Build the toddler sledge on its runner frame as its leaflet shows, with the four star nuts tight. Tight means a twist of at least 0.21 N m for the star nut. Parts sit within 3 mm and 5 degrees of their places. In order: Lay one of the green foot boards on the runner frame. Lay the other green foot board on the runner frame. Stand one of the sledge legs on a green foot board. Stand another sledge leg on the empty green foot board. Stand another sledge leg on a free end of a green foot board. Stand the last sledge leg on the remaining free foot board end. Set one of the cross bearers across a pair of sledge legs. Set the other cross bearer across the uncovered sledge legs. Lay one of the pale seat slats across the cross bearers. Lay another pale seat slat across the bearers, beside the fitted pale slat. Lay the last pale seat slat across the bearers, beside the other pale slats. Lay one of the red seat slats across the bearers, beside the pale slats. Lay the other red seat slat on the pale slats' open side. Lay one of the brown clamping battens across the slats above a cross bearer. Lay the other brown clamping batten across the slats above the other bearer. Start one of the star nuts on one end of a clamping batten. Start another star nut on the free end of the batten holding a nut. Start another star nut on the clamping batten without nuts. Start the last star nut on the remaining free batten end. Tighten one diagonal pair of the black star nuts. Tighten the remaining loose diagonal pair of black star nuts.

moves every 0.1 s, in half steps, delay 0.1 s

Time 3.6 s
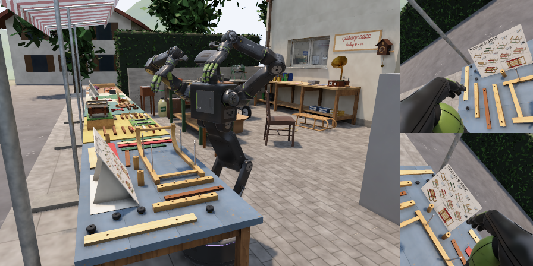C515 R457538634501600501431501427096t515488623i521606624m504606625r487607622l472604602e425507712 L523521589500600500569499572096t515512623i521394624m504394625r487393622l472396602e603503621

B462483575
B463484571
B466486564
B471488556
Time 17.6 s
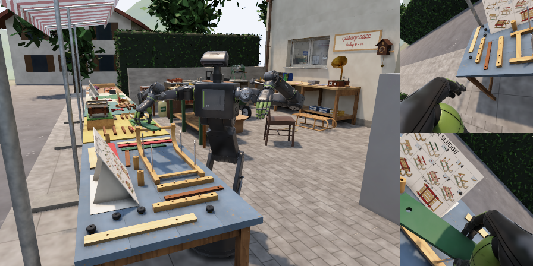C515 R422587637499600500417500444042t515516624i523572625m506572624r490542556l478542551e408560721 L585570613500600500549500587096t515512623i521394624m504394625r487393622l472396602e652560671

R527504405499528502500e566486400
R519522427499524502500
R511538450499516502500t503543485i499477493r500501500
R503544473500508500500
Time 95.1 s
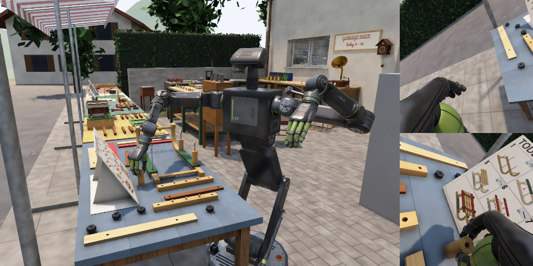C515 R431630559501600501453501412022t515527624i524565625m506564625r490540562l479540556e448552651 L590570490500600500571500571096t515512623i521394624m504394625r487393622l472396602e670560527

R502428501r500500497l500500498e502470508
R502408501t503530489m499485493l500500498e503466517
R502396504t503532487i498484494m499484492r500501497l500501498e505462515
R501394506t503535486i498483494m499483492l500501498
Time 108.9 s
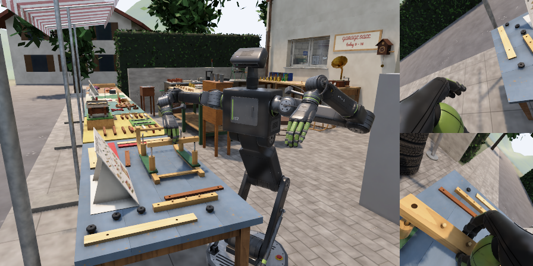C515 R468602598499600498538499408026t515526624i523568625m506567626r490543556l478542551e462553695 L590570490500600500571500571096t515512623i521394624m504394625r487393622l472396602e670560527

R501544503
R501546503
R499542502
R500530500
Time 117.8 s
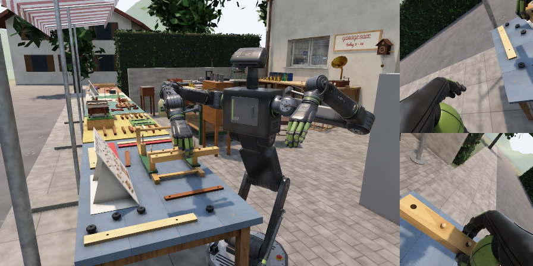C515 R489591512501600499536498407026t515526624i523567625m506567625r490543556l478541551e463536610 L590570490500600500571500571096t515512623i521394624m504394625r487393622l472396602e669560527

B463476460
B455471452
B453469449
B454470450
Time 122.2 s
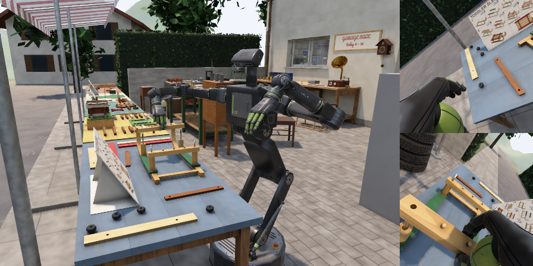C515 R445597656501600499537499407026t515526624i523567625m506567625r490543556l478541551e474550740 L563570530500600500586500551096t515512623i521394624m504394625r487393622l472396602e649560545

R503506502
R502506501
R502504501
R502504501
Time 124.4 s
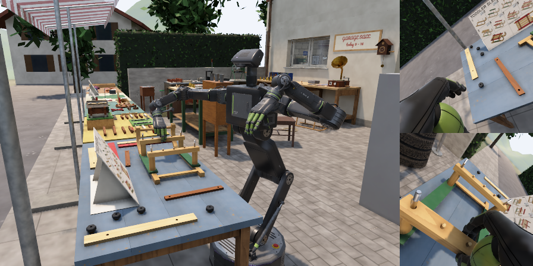C515 R446616656500600498537498407027t515525624i523567625m507567626r490543556l478541551e474554740 L563570530500600500586500551096t515512623i521394624m504394625r487393622l472396602e650560545

Rt500498500i500502500m500502500
Rt500496500i500504500m500504500
Rt500491500i500511500m500511500r500499502l500499501
Rt500487500i500514500m500514500r500498504l500498505
Rt500491500i500509500m500510499r500499503
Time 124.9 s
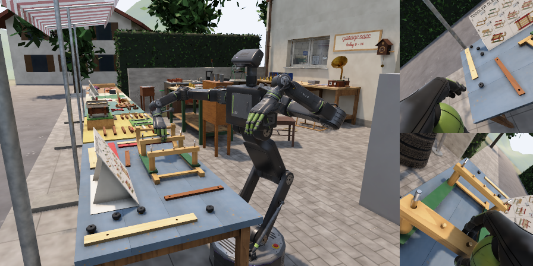C515 R446616656500600498537498407042t515518624i523575625m507575626r490542557l478541551e474554740 L563570530500600500586500551096t515512623i521394624m504394625r487393622l472396602e650560545

Rr500499507
Rr500499505l501500502
Rr500499505
R501490503l500500502
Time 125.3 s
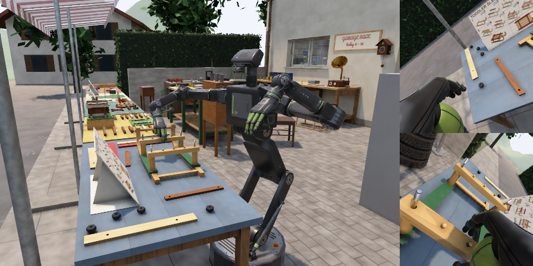C515 R446616656500600498537498407056t514511624i523581625m507582625r490540564l478539556e474554740 L563570530500600500586500551096t515512623i521394624m504394625r487393622l472396602e650560545

R501474503l500500502
R502450504
R502424504500502500500l500500502
R499416509500508500500e510472514
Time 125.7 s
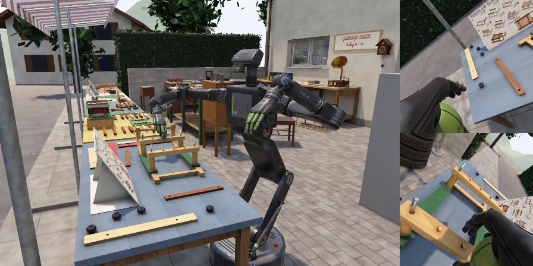C515 R445609657500600498536498407056t514511624i523581625m507582625r490540566l478539558e474553741 L563570530500600500586500551096t515512623i521394624m504394625r487393622l472396602e650560545

R493428517500516500500l501500501
R489450528498524499500
R484474535498532499500
R482488538500536500500
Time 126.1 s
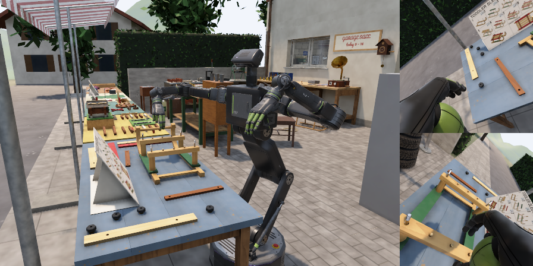C515 R443596661499600497523498403056t514511624i523581625m507582625r490540566l479539559e477549745 L563570530500600500586500551096t515512623i521394624m504394625r487393622l472396602e649560545

R481494540500538500500
R481496540500538500500
R484498539500536500500
R484498539500536500500
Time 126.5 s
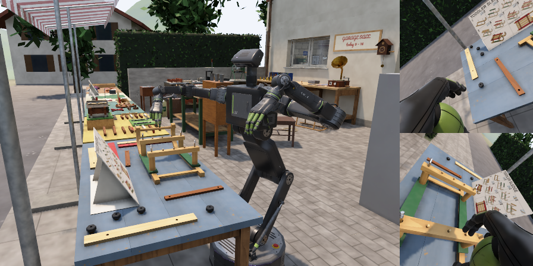C515 R439595669499600498495498400056t514511624i523581625m507582625r490540566l479539559e483550753 L563570530500600500586500551096t515512623i521394624m504394625r487393622l472396602e650560545

R483498541500538500500
R481498540500538500500
R482500538500538500500
R482500538500538500500
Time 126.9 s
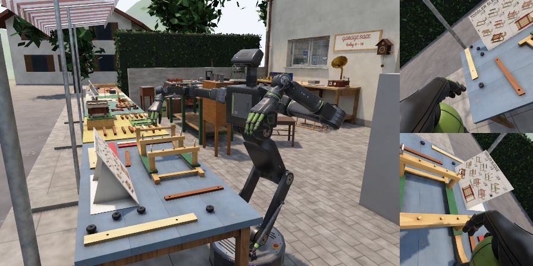C515 R435595677498600498467498406056t514511624i523581625m507582625r490540566l479539559e489552759 L563570530500600500586500551096t515512623i521394624m504394625r487393622l472396602e650560545

R484498539500536500500
R484498539500536500500
R482498538500538500500
R482498538500538500500
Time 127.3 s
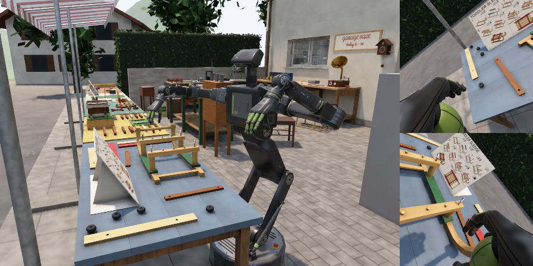C515 R431595686498600499442498418056t514511624i523581625m507582625r490540566l479539559e493554763 L563570530500600500586500551096t515512623i521394624m504394625r487393622l472396602e650560545

R481498540500536500500
R481498540500536500500
R482498538500538500500
R482498538501538498500
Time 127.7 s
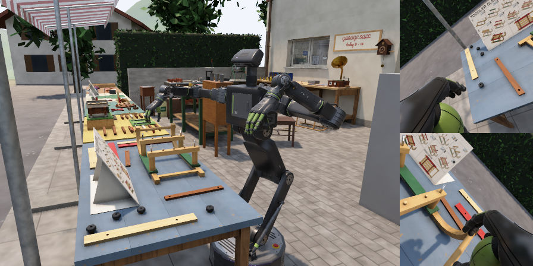C515 R426595694498600499422498438056t514511624i523581625m507582625r490540566l479539559e497555765 L563569530500600500586500551096t515512623i521394624m504394625r487393622l472396602e650560545

R482500538501538498500
R482500538502538501500
R482498538502536501500
R482496538500536500500
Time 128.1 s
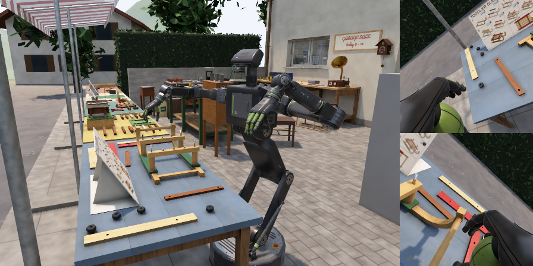C515 R422595703498600500407498462056t514511624i523581625m507582625r490540566l479539559e498555767 L563569530500600500586500551096t515512623i521394624m504394625r487393622l472396602e650560545

R482498538500538500500
R482500538500538500500
R482498538500538500500
R482498538500536500500
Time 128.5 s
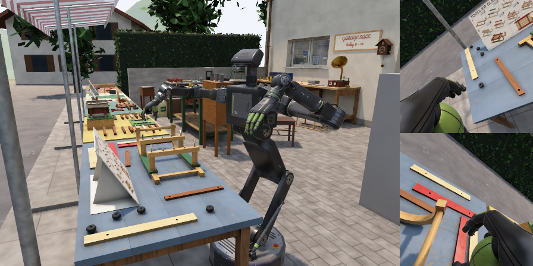C515 R418595711498600500401498490056t514511624i523581625m507582625r490540566l479539559e498555767 L563569530500600500586500551096t515512623i521394624m504394625r487393622l472396602e650560545

R482498538500536500500
R482498538500538500500
R482498538501538498500
R482498538503538499500
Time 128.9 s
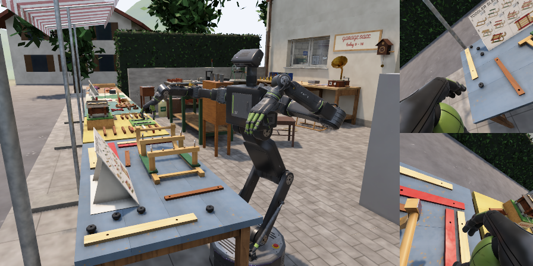C515 R413595719499600500402499518056t514511624i523581625m507582625r490540566l479539559e497554766 L563569530500600500586500551096t515512623i521394624m504394625r487393622l472396602e650560545

R482498538502538501500
R482498538500538500500
R482498538500536500500
R482498538500536500500
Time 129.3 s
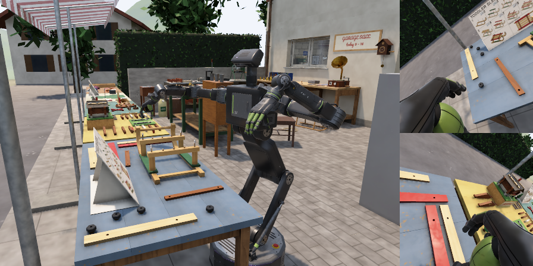C515 R409595728499600501411499545056t514511624i523581625m507582625r490540566l479539559e494554763 L563569530500600500586500551096t515512623i521394624m504394625r487393622l472396602e650560545

R482498538500538500500
R482498538500538500500
R482500538500538500500
R482506538502536501500e478488479 Le501500498
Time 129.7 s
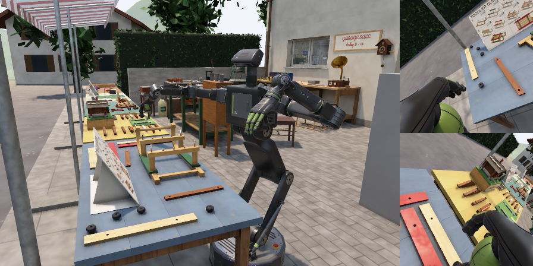C515 R405595736500600501427499568056t514511624i523581625m507582625r490540566l479539559e490553760 L563569530500600500586500551096t515512623i521394624m504394625r487393622l472396602e650560545

R482514538502536501500
R482530538500538500500
R483554537501536498500
R484574532500532500500
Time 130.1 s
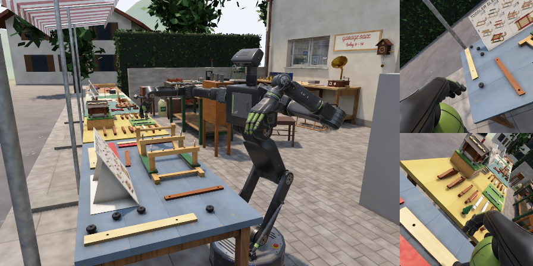C515 R400601745500600501448499586056t514511624i523581625m507582625r490540566l479539559e485552755 L563570530500600500586500551096t515512623i521394624m504394625r487393622l472396602e649560545

R488590526502524501500
R493598517502516501500
R499596509
R501578503499504502500e484516480
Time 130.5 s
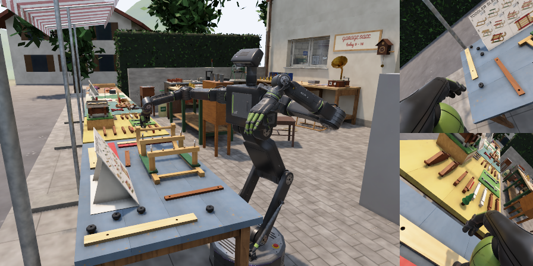C515 R398621749501600502463499593056t515511624i523581625m507582625r490540566l479539559e479555748 L563570530500600500586500551096t515512623i521394624m504394625r487393622l472396602e649560545

R502554501
R502528501
hold
R503500499
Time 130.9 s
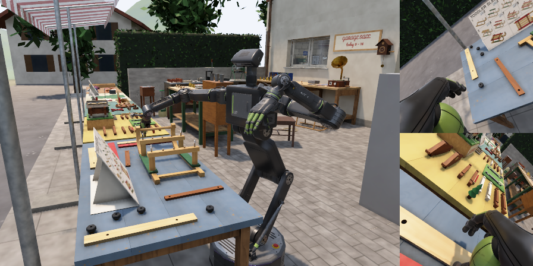C515 R398632750500600501464499593056t515511624i523581625m507582625r490540566l479539559e477558745 L563569530500600500586500551096t515512623i521394624m504394625r487393622l472396602e650560545

hold
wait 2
R503510499
R503524499
R503540499
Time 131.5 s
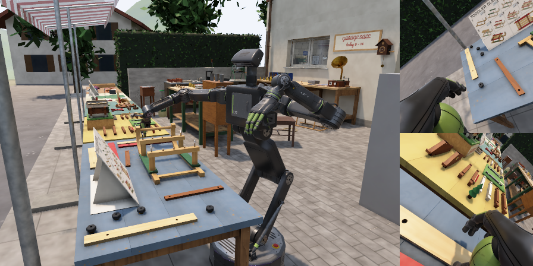C515 R398633749500600501464499593056t515511624i523581625m507582625r490540566l479539559e477558745 L563570530500600500586500551096t515512623i521394624m504394625r487393622l472396602e650560545

R504548498502498501500
R504540498
R503526499
R502512501
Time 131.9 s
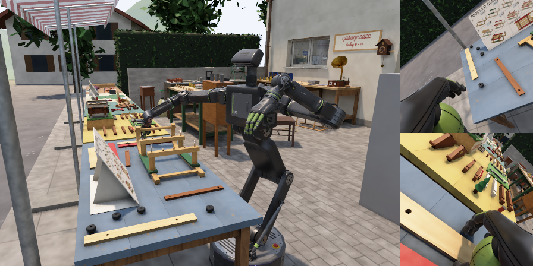C515 R398643749500600502463498593056t515511624i523581625m507582625r490540566l479539559e476562742 L563570530500600500586500551096t515512623i521394624m504394625r487393622l472396602e650560545

hold
Rt501501500
hold
Rt501505500i500495500m500495500
hold
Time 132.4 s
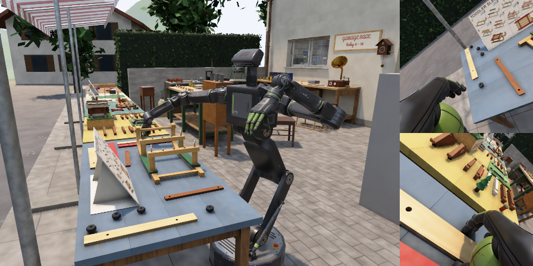C515 R398644749500600502463498593055t515512624i523581625m507582625r490540566l479539559e475563741 L563570530500600500586500551096t515512623i521394624m504394625r487393622l472396602e650560545

Rt500505500i500495500
Ri500495500m500496500
Rt500505500i500495500m500496500
Ri500495500m500496500
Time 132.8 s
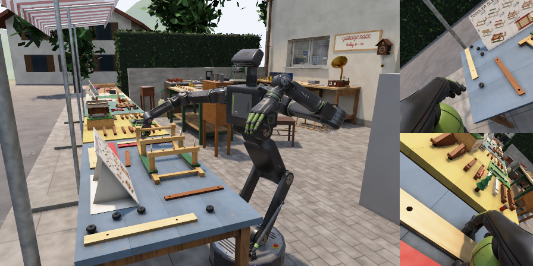C515 R398644749500600501463499593048t514513624i523575625m507577625r490540566l479539559e475563741 L563570530500600500586500551096t515512623i521394624m504394625r487393622l472396602e650560545

Rt501500500i500501500m500496500
Rm500496500
Rm500496500
Rt501517498i499491499m499495499r500500499l500500499
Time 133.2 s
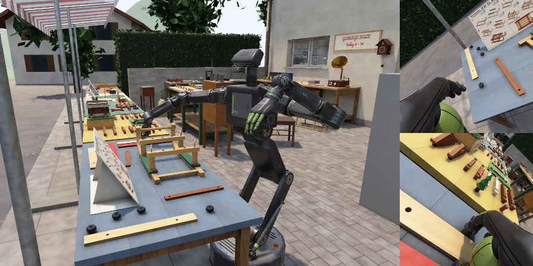C515 R398644749500600501463499593045t514513624i523574625m507572625r490540566l479539559e475563741 L563570530500600500586500551096t515512623i521394624m504394625r487393622l472396602e650560545

Rt503534492i499483496m499488495r500500497l500500497
Rt505546485i498478494m499482493
R503498502m499481492r500500497l501500497
R502486504t505545484i498478493m499480492r500500497
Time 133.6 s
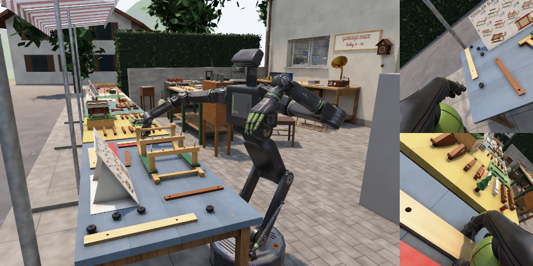C515 R398644749500600501463499593040t514516624i523571625m506571625r490540564l479539557e475563741 L563570530500600500586500551096t515512623i521394624m504394625r487393622l472396602e650560545

R502468504r500500497l501501498
R502440501t504544484r500500497l500500498
R503414499
R506398494r500501497l500500498
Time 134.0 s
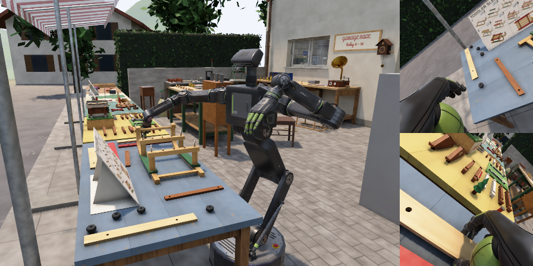C515 R398638749500600502463498593040t515516624i524571625m505571625r490540560l479540554e477560744 L563569530500600500586500551096t515512623i521394624m504394625r487393622l472396602e650560545

R511394490500498500500
R514396483500492500500e518470527 Le498500499
R519400472498488499500m500479492r499501498l500501499
R527408458498484499500
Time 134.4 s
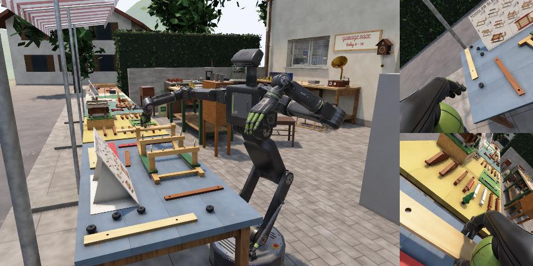C515 R399616747499600502460498592040t514517624i524571625m505571625r490541558l479540552e481554750 L563569530500600500586500551096t515512623i521394624m504394625r487393622l472396602e650560545

R537418448500480500500
R543430435500474500500r500502499l500501499
R549444425501470498500
R552460417501468498500
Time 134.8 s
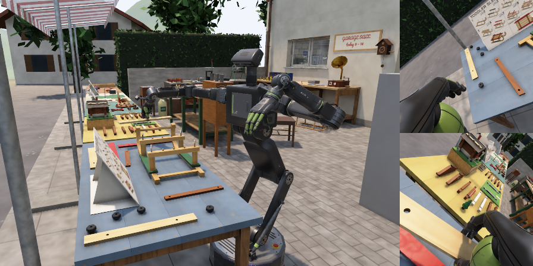C515 R406599736499600502447498585040t514517624i524571625m507571625r490542556l478541551e485552756 L563569530500600500586500551096t515512623i521394624m504394625r487393622l472396602e650560545

R554472414498468499500
R555484409498466499500
R556492408498464499500
R558498409498464499500
